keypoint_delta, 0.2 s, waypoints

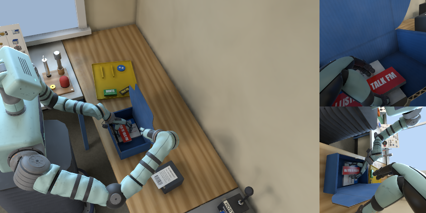R 95 1102 647, 22 88 41, -88 0 48, 81, tips 13 -10 103, 18 89 104, 3 90 105. L -38 1349 804, 25 89 -38, -90 7 -43, 57, tips 14 -6 105, 18 -75 105, 3 -78 105. Base. Camera 1376, 10 80 60, 99 -12 0

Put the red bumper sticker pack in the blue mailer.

R500500500500500499500500500t500500500i500500500m500500500 L500492500495501497505501502t497506499i500501500m500502500 B500500500
